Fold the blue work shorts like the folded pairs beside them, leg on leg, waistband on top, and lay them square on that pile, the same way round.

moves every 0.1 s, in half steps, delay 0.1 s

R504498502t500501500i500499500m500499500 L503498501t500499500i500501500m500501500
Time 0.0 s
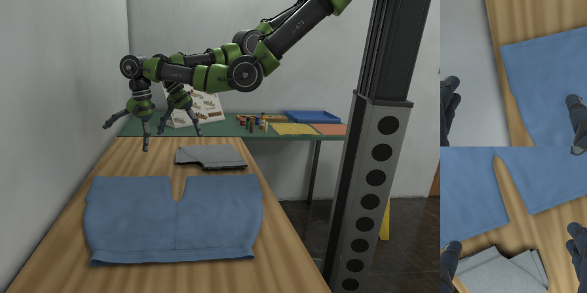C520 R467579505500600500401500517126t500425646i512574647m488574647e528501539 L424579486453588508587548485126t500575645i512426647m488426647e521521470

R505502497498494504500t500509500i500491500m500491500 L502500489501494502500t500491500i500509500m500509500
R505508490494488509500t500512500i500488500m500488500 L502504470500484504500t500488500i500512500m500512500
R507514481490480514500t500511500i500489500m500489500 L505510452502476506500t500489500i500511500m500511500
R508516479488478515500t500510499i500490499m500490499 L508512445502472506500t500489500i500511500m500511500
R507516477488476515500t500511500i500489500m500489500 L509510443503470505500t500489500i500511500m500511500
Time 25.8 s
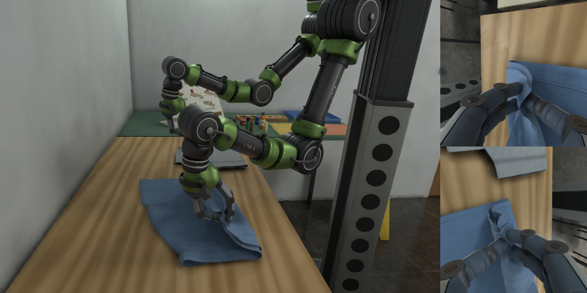C520 R475580503550587505586450508000t500486643i512499645m488499645e539545537 L508599402557582506419558492000t500518643i512503645m488502645e559572443

R502498518 L490500514500504500500 B500500507
R502498522500504500500 L487498517 B500500509
R503498527498506501500 L484498520500504500500 B500500511
R502498529498506501500 L482498523500506500500 B500500513
R501498535500506500500 L477500527500508500500 B500500515
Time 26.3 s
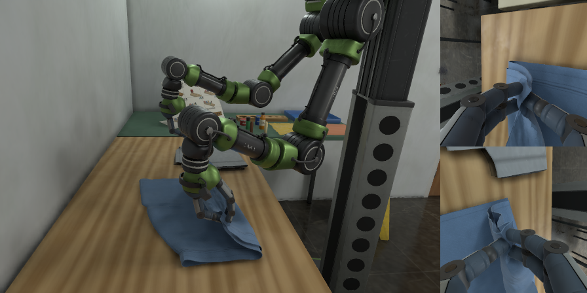C520 R475580502550587505586450509000t500486643i512499645m488499645e538547537 L508599402558582506419558492000t500518643i512503645m488502645e560572442

R501500539500508500500 L474500530498508501500 B500500516
R501500542500508500500 L471498533499508503500 B500500518
R500498545500510500500 L468498535501508502500 B500500519
R499498548500510500500 L467498537501510502500 B500500520
R502498551500510500500 L465498539500510500500 B500500521
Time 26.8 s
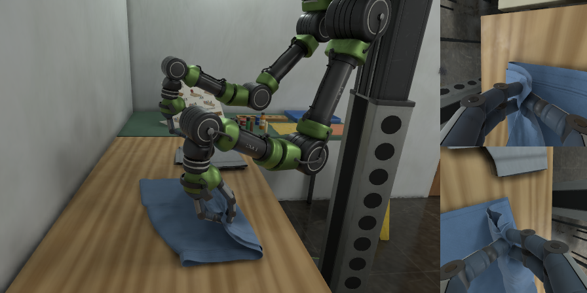C520 R475580502550586505586450509000t500486643i512499645m488499645e537550537 L509599401557582506419557492000t500518643i512503645m488502645e562571440

R501498554500510500500 L465498541500510500500 B500500522
R501498554502510499500 L463498542500510500500 B500500523
R499500555502510499500 L461498543500512500500 B500500523
R500498557500510500500 L461498543500512500500 B500500524
R500498557500512500500 L460496544500510500500 B500500524
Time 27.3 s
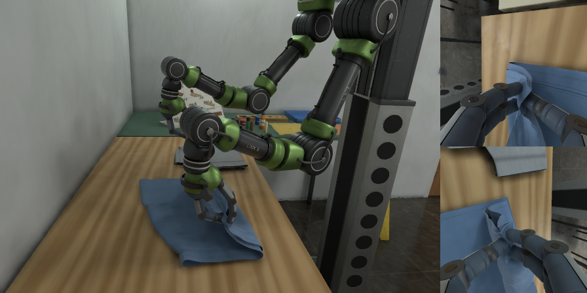C520 R475580502550586506586449510000t500486643i512499645m488499645e535553537 L509599401558582506419558492000t500518643i512503645m488502645e564570438

R500498557500512500500 L460496544501510502500 B500500524
R500498557501512502500 L461498543501510502500 B500500523
R501498554500510500500 L463498542501512502500 B500500522
R501500554500510500500 L462498541498510501500 B500500522
R500498552500510500500 L464498540498510501500 B500500522
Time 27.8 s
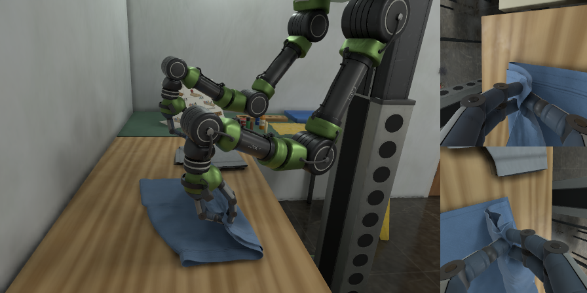C520 R476580501550586506586450510000t500486643i512499645m488499645e534556536 L509599401557582506419558491000t500518643i512503645m488502645e566569436

R499498550500510500500 L465498539500510500500 B500500521
R501498547500508500500 L467498537500510500500 B500500519
R500498545500508500500 L469498534500508500500 B500500517
R500500540500508500500 L473498532500508500500 B500500516
R500500538500508500500 L475498528501506502500 B500500515
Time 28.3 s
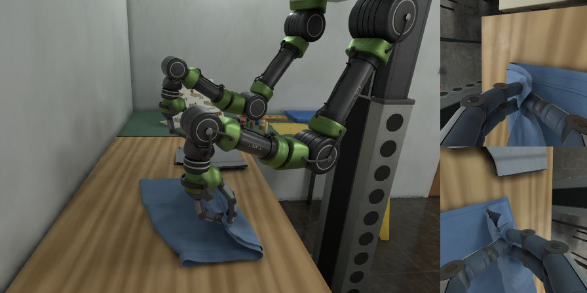C520 R475580502550586505586450509000t500486643i512499645m488499645e533559536 L509599401557582506419558491000t500518643i512503645m488502645e567567435

R501498532500506500500 L478498526501506502500 B500500513
R501498528500506500500 L481498522500506500500 B500500511
R501498523 L484498520 B500500510
R501500521500504500500 L486498516500504500500 B500500508
R501498516 L490498511 B500500506
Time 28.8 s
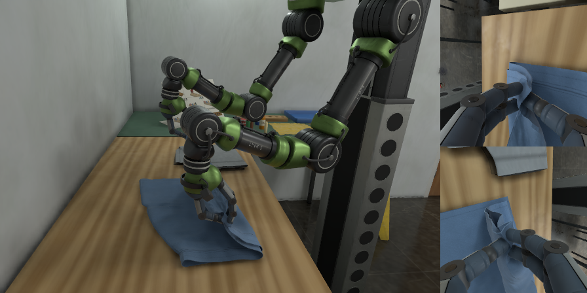C520 R476580502550586505586450510000t500486643i512499645m488499645e533560535 L509599401557582506419558491000t500518643i512503645m488502645e567566434

R500498512 L495498508
L499498506
hold
hold
hold
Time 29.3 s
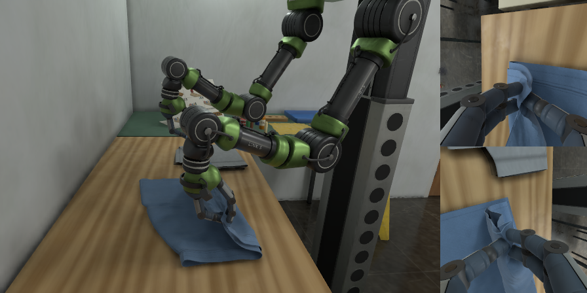C520 R475580502550586505586450509000t500486643i512499645m488499645e533560535 L509599402557582506419558492000t500518643i512503645m488502645e567566434

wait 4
R491506501 L497502502
R480514498 L493504500499500498500
R472520497 L488508500
R469522496498498501500 L487508499499498498500
R468524494 L487510499499498498500
R465526494 L487510499
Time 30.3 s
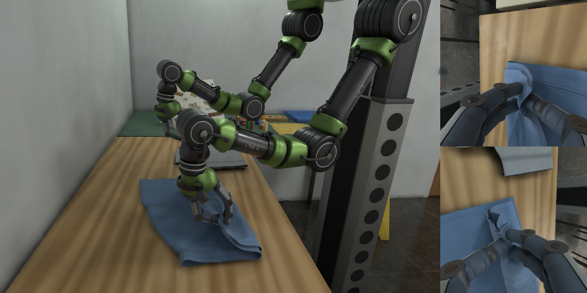C520 R470584501550586505586450510000t500486643i512499645m488499645e530558535 L506600401558581506420559491000t500518643i512503645m488502645e565565433

R464530495 L486512500499500498500
R461532494498500501500 L485514498498498497500
R461536494 L483516499
R458538493498498501500 L483516499
R459540495 L486518500499500498500
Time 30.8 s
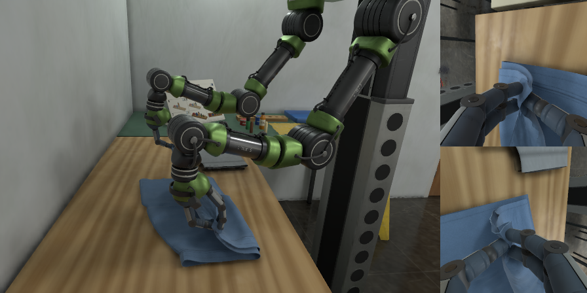C520 R461592499550586505586450511000t500486643i512499645m488499645e524554533 L502604401560580506421560489000t500518643i512503645m488502645e561563433

R461542494 L486520500499500498500
R464544495 L487520499498498497500
R465544494498498504500 L487518499
R468546494 L489520498499498498500
R471544495499498506500 L490520499499500498500
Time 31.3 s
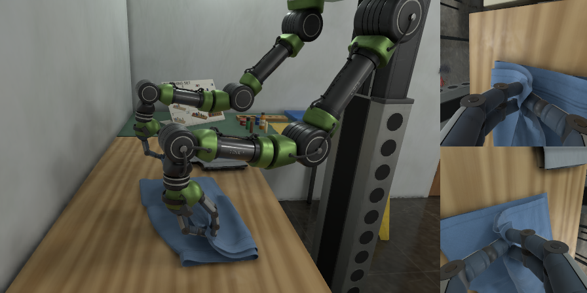C520 R452602498550587505586450513000t500486643i512499645m488499645e518548532 L499609400562578506422562488000t500518643i512503645m488502645e558561432

R473542495499500506500 L490518499499500498500
R476538496499500506500 L493516500
R479536497499500506500 L493516500499498498500
R483532499497500507500 L496516500
R486530500 L496514500
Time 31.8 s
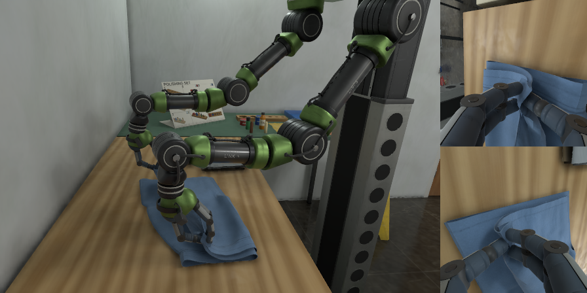C520 R446612496547588505587453513000t500486643i512499645m488499645e514543530 L497613400563577506424563487000t500518643i512503645m488502645e555559431

R487528501499500506500 L497512499500500500500
R488526500499500506500 L498510501
R491522501 L498510501
R496512500
hold
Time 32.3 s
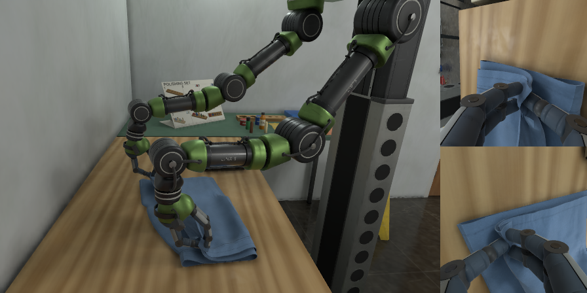C520 R443618496544590504588455514000t500486643i512499645m488499645e511539529 L495616400563577507424564487000t500518643i512503645m488502645e554558431

hold
R504498502501500502500 L503498501
hold
hold
hold
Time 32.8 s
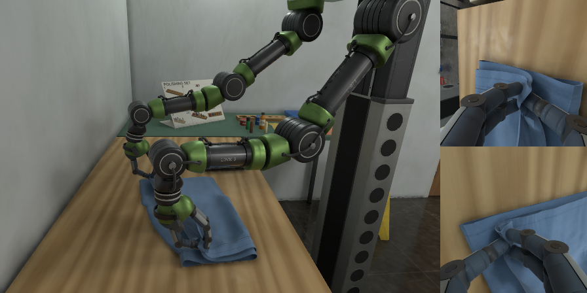C520 R442619495544590504589456514000t500486643i512499645m488499645e511539529 L495617400563577507424564487000t500518643i512503645m488502645e554558431

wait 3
R506498506
R510500505499500503500 L504498502
R514504508 L506500501499500503500
R519506507499500503500 L506500501499500506500
R520506509499500503500 L506500501499500506500
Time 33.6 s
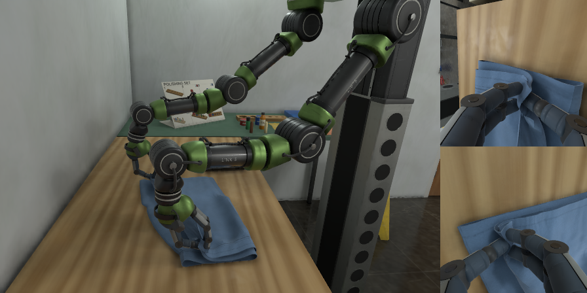C520 R444619496543590504589457514000t500486643i512499645m488499645e514543530 L496617400562578506423562487000t500518643i512503645m488502645e555559431

R521506508 L506500501499500506500
R521506508499500503500 L506500501499500506500
R519506507 L506500501499500506500
R519506507
R515504505501500502500 L504498502499500503500
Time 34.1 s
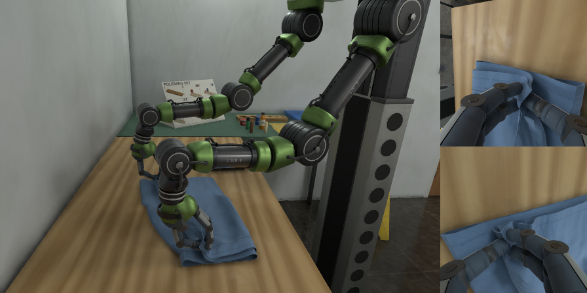C520 R448621498541591504590459514000t500486643i512499645m488499645e520550532 L496617400559580506421559487000t500518643i512503645m488502645e558561432

R509502504
hold
R504500502
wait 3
R501498502
R497496499 L500498500
R492494498499500498500 L500498500501500497500
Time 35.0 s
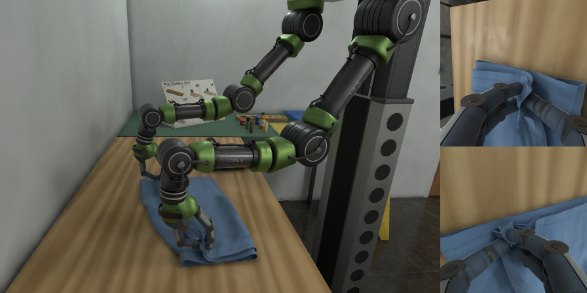C520 R449622498541591504590459514000t500486643i512499645m488499645e521551533 L496617400559581506420559487000t500518643i512503645m488502645e558561432

R487492499500500496500 L499496498500500493500
R482490497500500496500 L497496499501500490500
R481490496500500496500 L496496498501500490500
R482488497500500496500 L497496499501500490500
R485490498 L499496498502500492500
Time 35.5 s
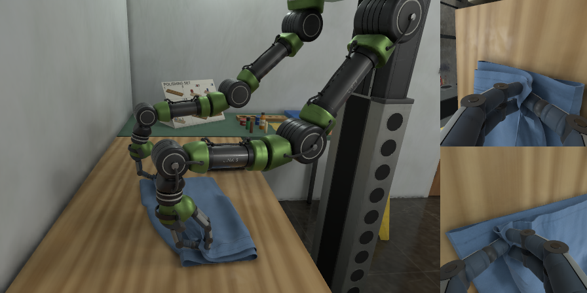C520 R445620497544590504589456514000t500486643i512499645m488499645e514543530 L496617399563577506424564487000t500518643i512503645m488502645e554558430

R487490499501500497500 L500496500500500493500
hold
hold
hold
L503498501
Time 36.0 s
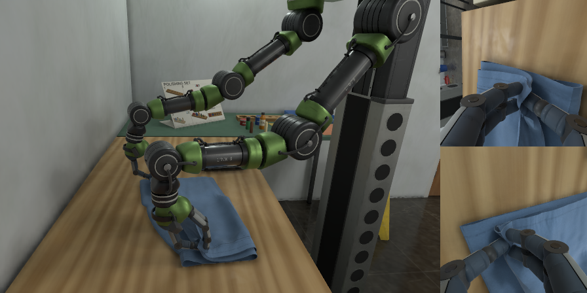C520 R443619496545589504588455514000t500486643i512499645m488499645e510538529 L495616399566575507426567487000t500518643i512503645m488502645e552556430

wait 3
R499498503499500503500t500515493i500490494m500490494 L500498500501500502500t500484494i500511494m500511494
R498498504500500504500t500500499i500508500m500508500 L497498499500500504500t500497499i500492500m500492500
R497498502500500507500t500484502i500529502m500522502 L496498500500500507500t500513502i500472502m500470502
R496498500500500507500t500477503i500535502m500534502 L496498500498500508500t500519503i500466502m500464502
R494498499500500507500t500478503i500530501m500531501 L493498500498500508500t500520502i500472501m500469501
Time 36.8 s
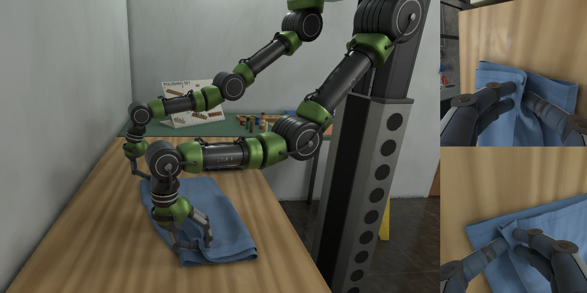C520 R442619496542591504589458514027t500474645i512520647m488517647e511540529 L494617399564577507424564487028t500527645i512482647m488481647e553557430

R494498499498500508500t500488501i500516500m500519500 L493498500498500508500t500510501i500482500
R493500500498500508500t500496500 L490498499499500510500i500491499
R493500500499500510500 L488498500499500513500m500498500
R488498500499500513500 L486498500500500514500
R487500499499500513500 L485498498498500515500
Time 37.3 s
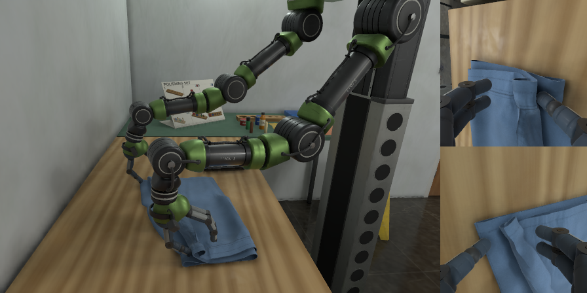C520 R439620495536593504592464515055t500463646i512535647m488536647e513542530 L491617398557582506419557487056t500537646i512464647m488464646e554558430

R482500497498500515500 L482498497499500517500
R479500497499500517500 L479500497498500520500
R475500497498500520500 L475498497498500523500
R472500497497500521500 L471498495497500525500
R472500497498500523500 L468498494497500528500
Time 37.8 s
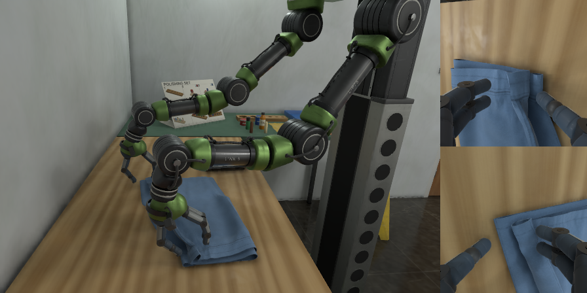C520 R433620494523597502596477515055t500463646i512535647m488536647e515544530 L485617397543590505411543486056t500537646i512464646m488464647e557560431

R471500495498500523500 L471500495497500528500
R473500495498500523500 L471500495497500525500
R475500494497500521500 L472498497497500525500
R481500496497500518500 L475498497497500521500
R485496495497500514500 L478498499497500518500
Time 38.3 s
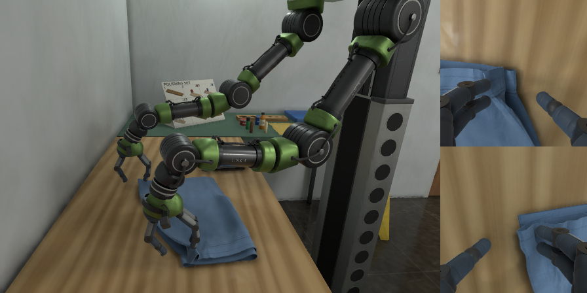C520 R426621493506600501599494515055t500463646i512535647m488536647e518547530 L478617396525597502404525485056t500537646i512464646m488464647e561562432

R490492499498500511500 L480490498498500515500
R492484498499500510500 L486484500500502514500
R494476499501500509500 L488476500500502512500
R496468498500500507500 L491472501499504510500
R497464499499500506500 L491468501498504508500
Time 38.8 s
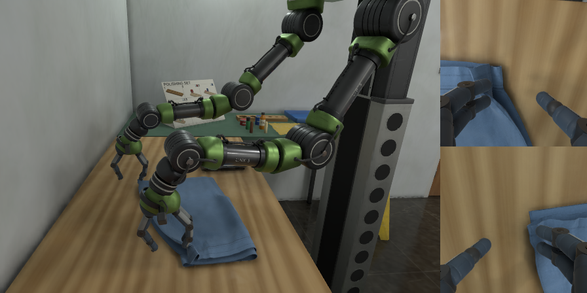C520 R423617492499600500599501515055t500463646i512535647m488536647e520549531 L474614395515599502402515486056t500537646i512464646m488464647e562563432

R499464498499500506500 L493466500500504507500
R499464498 L494464502500504507500
R499464498500500504500 L494464502
R499462498 L496466500500502504500
R502466499499500503500 L496468500500502504500
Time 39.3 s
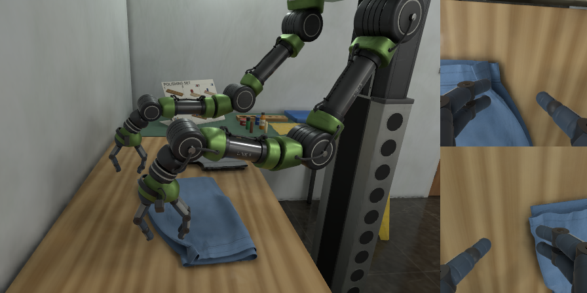C520 R423609491495600500599505515055t500463646i512535647m488536647e521550531 L472606395510600501401510489056t500537646i512464646m488464647e562563432

R503476501 L498478501
hold
hold
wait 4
R504496502
hold
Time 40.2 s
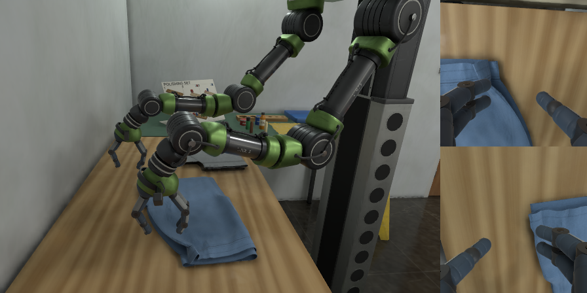C520 R423606491495600499599505515055t500463646i512535647m488536647e522551531 L471604395508600501401509490056t500537646i512464646m488464647e562563432

hold
hold
R505498497t500498500i500502500m500502500 L507496512499508503500t500502500i500498500m500498500
R510496489 L513492520500514504500
R512496485 L516492530500520504500
R515494483501502497500 L516490530500520504500
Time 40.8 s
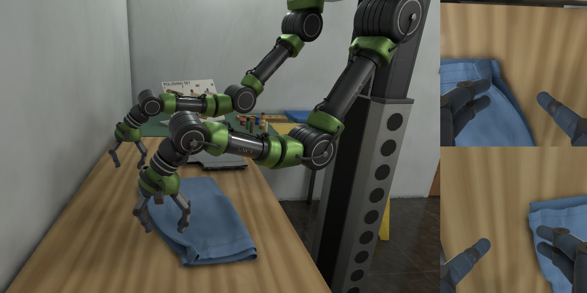C520 R424606490495600499599505515058t500462645i512537647m488537647e522551531 L472603397507600501400507495058t500539646i512463646m488463647e564565433

R515496483 L519492533500522504500
R514496481 L520494535502522506500
R516496480501500497500 L521494537502524506500
R518496479 L523494540502526506500
R518496477499502498500 L525494543500528507500
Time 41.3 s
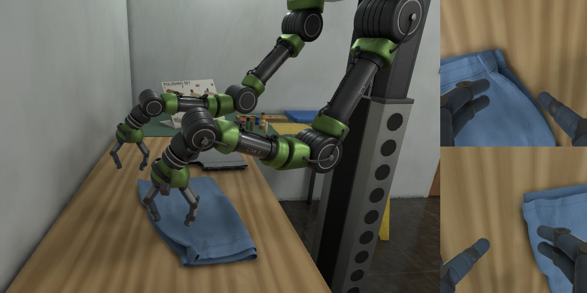C520 R427605485497600500599503514059t500461645i512537647m488537647e523551528 L476602405503600500401503513059t500539646i512462646m488463647e570568436

R520496476499502498500 L525496548499530506500
R522496474500502496500 L528496551500532504500
R524496471 L528496551500534504500
R525498468501502497500 L531498553500536504500
R525498468501502497500 L532498558500536504500
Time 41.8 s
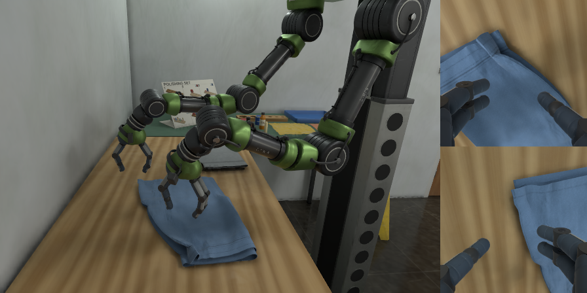C520 R431605479499600500599501513059t500461645i512537647m488537647e524550525 L482601415498600500407498537059t500539646i512462646m488463647e577571440

R525496468501502497500 L534498561499538503500
R526496467500502496500 L535498563498538501500
R528498466 L535500563498538501500
R528500466500502496500 L537502566500538500500
R529504467 L536504565500538500500
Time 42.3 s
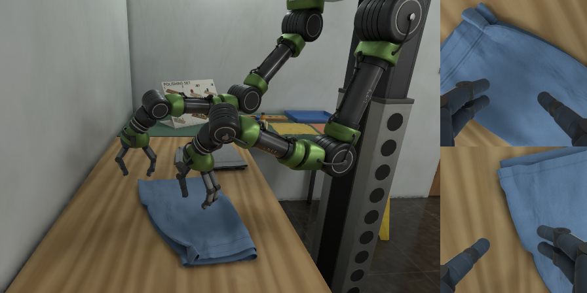C520 R437605471502600500599498512059t500461645i512537647m488537647e525549521 L489602429496600499422497562059t500539646i512462646m488463647e584574445

R527506468501502497500 L536508565499538498500
R529508467501502497500 L535512563499536498500
R527508468501504497500 L537516562499536498500
R526510470 L535516559499534498500
R524510471501502497500 L534518557501532497500
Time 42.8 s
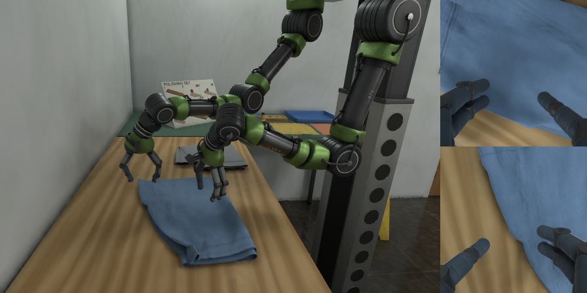C520 R443607463504600501599496510059t500461645i512537647m488537647e527548517 L497604443497600499443499582059t500539646i512462646m488463647e590575448

R523510473501502497500 L531518553501530497500
R522510474 L529518550501528497500
R523512476499502498500 L528518548502526499500
R520510480499502498500 L526516545502524499500
R520510480499502498500 L525516543501522497500
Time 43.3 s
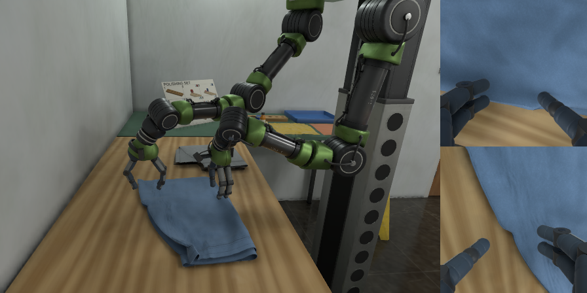C520 R448610457506600501599494508059t500461645i512537647m488537647e528546514 L504609455498600500463499593059t500539646i512462646m488463647e594576450

R519510481499502498500 L523516540499520498500
R517510482 L522516538501520497500
R515508483501502497500 L520514535501518497500
L513508525501512497500
R507500496 L509504514500506500500
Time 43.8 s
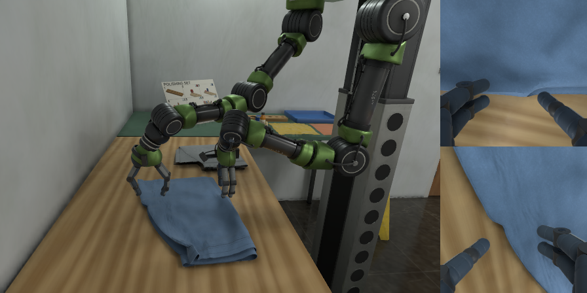C520 R451612453508600501599492507059t500461645i512537647m488537647e528545511 L508612463500600500478500598059t500539646i512462646m488463647e596576451

hold
hold
hold
R502508503 L500506500
R501516502499500503500 L500516500499500503500
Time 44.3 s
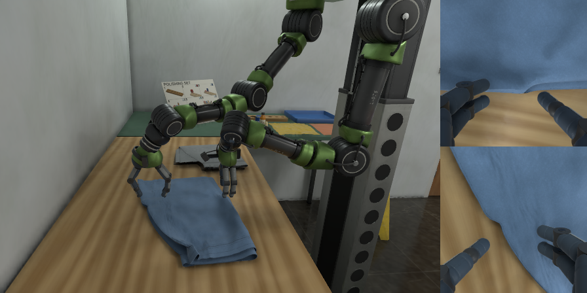C520 R452613452508600501599492506059t500461645i512537647m488537647e528545511 L509613464500600500480500598059t500539646i512462646m488463647e597576451

R501522502 L501524502499500506500
R501524502 L504526502499500506500
R502526503 L504528502499500506500
R501528502499500503500 L503528501499500506500
R501526502 L501526502500500504500
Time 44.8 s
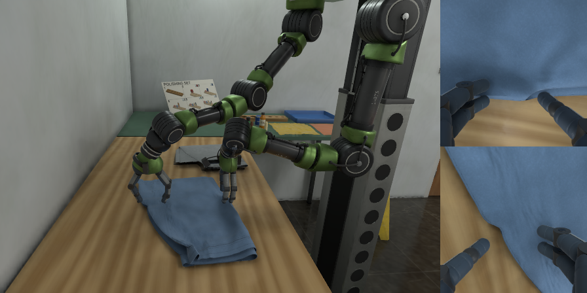C520 R451619452507600501600493506059t500461645i512537647m488537647e528544510 L509619464496600500480500598059t500539646i512462646m488463647e600577451

R501524502 L501522502
R501518502 L501518502
R501516502 L501516502498500501500
R501512502 L501514502
R502510503 L501510502
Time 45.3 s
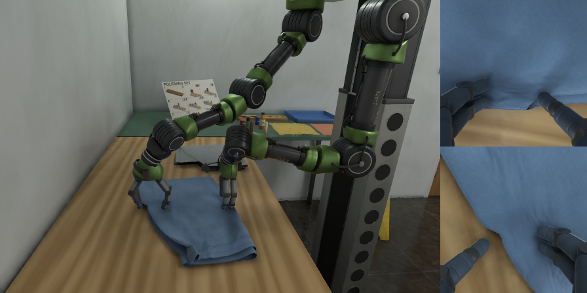C520 R451624452506600501600494506059t500461645i512537647m488537647e526542509 L509623464495600499480500598059t500539646i512462646m488462646e601577451

R502506503 L501506502497500499500
L503506501
R501502502
Ri500501500 Lm500500501
hold
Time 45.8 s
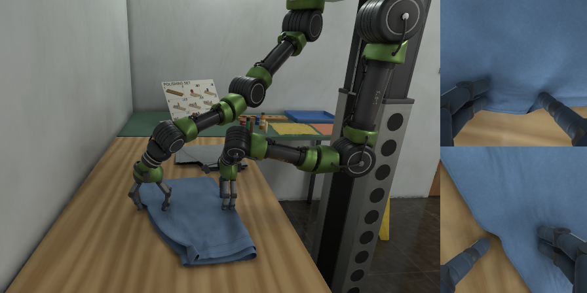C520 R451625452506600501600494506059t500462645i512537647m488538647e526541509 L509624464495600498480501598059t500539646i512462646m488462646e601577451

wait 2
R507500503t500504500i500496500m500496500 Lt500496500i500504500m500504501
R509500504t500505500i500495500m500495500 Lt500495500i500505500m500505500
R512500504i500495500m500495500 Lt500495500
R511500502t500505500i500495500m500495500 Lt500495500i500505500m500505500
R509502504t500505500i500495500m500495500 Lt500494499i500505500m500505500
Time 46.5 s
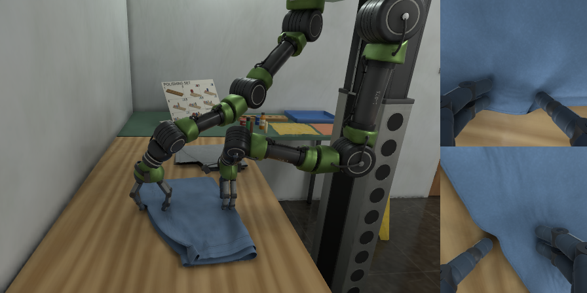C520 R452625452506600501600494506050t500466645i512533646m488534647e527543510 L509624464496600498480502598052t500535646i512466647m488465646e601577451

R510502505501500497500t500505500i500495500m500495500 Li500505500
R510502505t500505500i500495500m500495500 Lt500495500i500505500m500505500
R510502505t500505500i500495500m500495500 Lt500495500i500505500
R512502504t500505500i500495500m500495500 Li500505500m500504500
R512502504t500505500i500495500m500495500 Lt500495500i500505500m500504501
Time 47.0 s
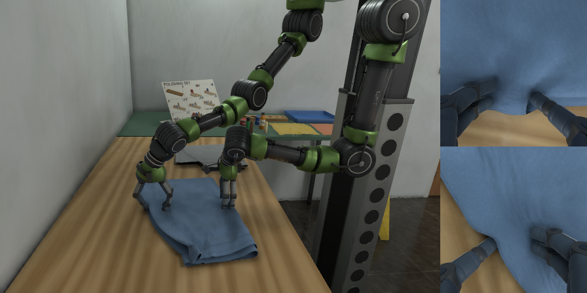C520 R454625453507600501600493506037t500472645i512527646m488527647e529545510 L509624464495600498480501598041t500528645i512472647m488469646e601577451

R512502504t500505500i500495500m500495500 Lt500495500i500505500
R510502505t500505500i500496500m500495500 Lt500495500i500505500m500504500
R510502505t500505500i500496500m500496500 Lt500495500i500506500m500505500
R510502505t500505500i500496500m500496500 Lt500495500i500506500m500505500
R512502504t500505500i500496500m500496500 Lt500495500i500506500m500505500
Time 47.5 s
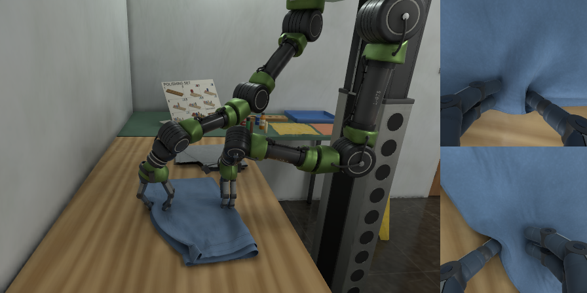C520 R456625453507600501600493506024t500479646i512520646m488520646e531547512 L509624464495600498480501598030t500522646i512477647m488472647e601577451

R512502504501500497500t500505500i500496501m500496501 Lt500495500i500506500m500505500
R512502504t500505500i500496501m500496501 Lt500494500i500507499m500505500
R510502505t500506500i500496501m500496501 Lt500494500i500507499m500505500
R510502505t500506499i500495500m500495500 Lt500494499i500507499m500505500
R512504504t500507499i500495500m500495500 Lt500494500i500506500m500505500
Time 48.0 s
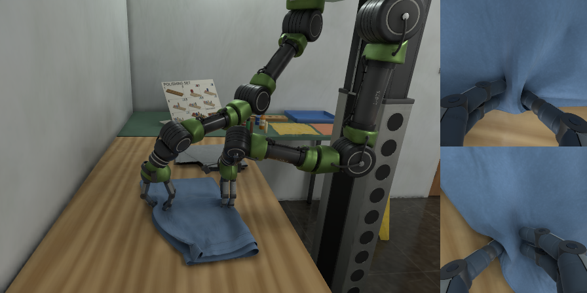C520 R458625453508600501599492506013t500484646i512514647m488514647e532548512 L509624464495600498480501598018t500516646i512484647m488476647e601577451

Rt500502499i500494500m500495500 Lt500494500i500506500m500505500
Ri500494500m500495500 Lt500494500i500506500m500505500
R505504504i500494500m500495500 Lt500493499i500507499m500506500
Ri500498499m500495500 Lt500493499i500508499m500506500
Rt500503499m500494500 Lt500493499i500508499m500507499
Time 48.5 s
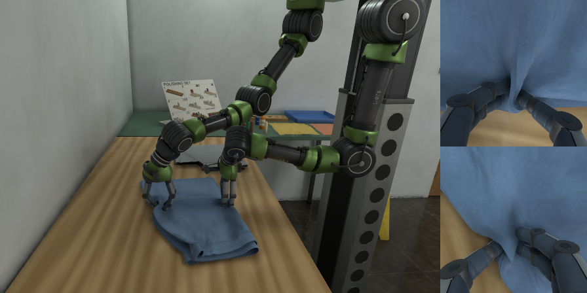C520 R459624453508600501599492506009t500483646i512510648m488508647e532549513 L509624464495600498480501598009t500510646i512489648m488479647e601577451

Rm500494500 Lt500497499i500504498m500503499
Ri500497499m500498499 Lt500488494i500511495m500510497
Rt500512495i500491497m500492496 Lt500479488i500518491m500517494
Rt500521490i500484493m500485492 Lt500474485i500523489m500522492
Rt500525487i500480491m500481490
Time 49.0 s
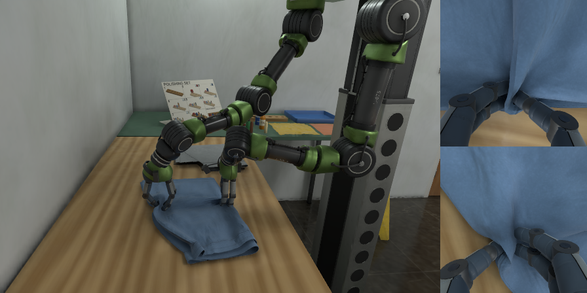C520 R459625453508600501599492506003t500487645i512508646m488506647e533549513 L509624464495600498480501598000t500505645i512490647m488485646e601577451

hold
Lm500516493
hold
R502502503 L502502503
R502498503 L502496503
R502492503 L502490503501500502500
R502486503 L501486502
R502480503i500483491 L503480501m500515494
R501474502t500518491 L503476501501500502500
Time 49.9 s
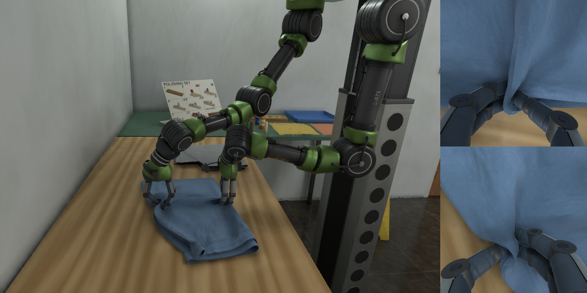C520 R459623454509600501599491506000t500491643i512507646m488505646e533550513 L509623464495600498480501598000t500505645i512490648m488487645e601577451

R500470500 L503474501
R500470500 L503472501501500502500
R501470502 L503472501501500502500
R501470502 L501472502
R501472502 L501474502499500503500
